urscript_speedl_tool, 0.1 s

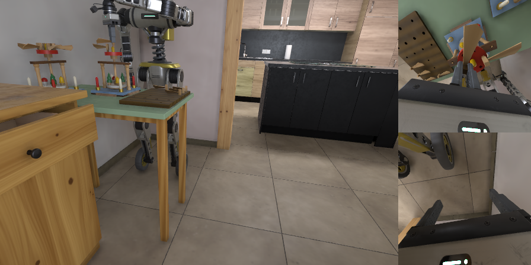R -546 562 1855, 6 100 6, -99 5 16, 110. L -457 -30 1241, 0 100 1, -64 -1 76, 10. Base. Camera 1032, 1 36 93, 100 -4 0

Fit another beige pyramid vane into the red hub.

speedl(in_tool([0.000, 0.000, 0.000, 0.00, 0.00, 0.00]), a=5) # right
rq_move(0) # right
speedl(in_tool([0.068, 0.066, 0.040, -0.02, 0.00, -0.33]), a=5) # left
rq_move(254) # left
set_base([0.000, 0.000, 0.00])
